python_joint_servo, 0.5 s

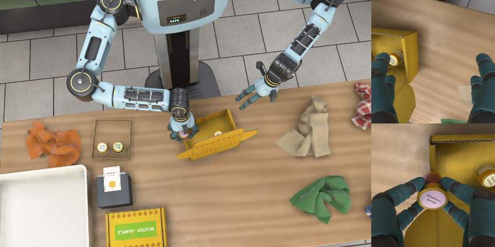R joints 79 40 -91 110 70 -83 -20, 461 -115 123, 17 0 -99, -2 100 -1, 18, tips 19 -17 129, 19 17 130, -19 18 130, -19 -19 130. L joints 73 64 -80 120 88 -75 -32, 417 178 151, 3 -27 -96, -6 96 -27, 112, tips 19 66 131, 19 -66 131, -19 -66 132, -19 66 131. Torso joints 786. Base. Camera 863 -200 1411, -32 7 -94, 27 96 -2
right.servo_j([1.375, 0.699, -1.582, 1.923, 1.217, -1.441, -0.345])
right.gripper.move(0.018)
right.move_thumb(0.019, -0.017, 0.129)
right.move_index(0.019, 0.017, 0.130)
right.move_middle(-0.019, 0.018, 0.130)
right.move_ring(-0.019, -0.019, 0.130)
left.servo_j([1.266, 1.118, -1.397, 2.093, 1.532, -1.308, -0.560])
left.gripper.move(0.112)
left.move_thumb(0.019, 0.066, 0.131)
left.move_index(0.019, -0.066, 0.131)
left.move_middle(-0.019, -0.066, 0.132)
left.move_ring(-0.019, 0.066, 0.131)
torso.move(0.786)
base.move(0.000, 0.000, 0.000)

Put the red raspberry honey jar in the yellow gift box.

right.servo_j([1.369, 0.445, -1.565, 1.699, 1.209, -1.454, -0.322])
right.gripper.move(0.003)
right.move_thumb(0.019, -0.006, 0.126)
right.move_index(0.019, -0.002, 0.122)
right.move_middle(-0.019, -0.002, 0.121)
right.move_ring(-0.019, 0.002, 0.121)
left.servo_j([1.266, 1.120, -1.397, 2.095, 1.532, -1.307, -0.560])
left.move_ring(-0.019, 0.066, 0.132)
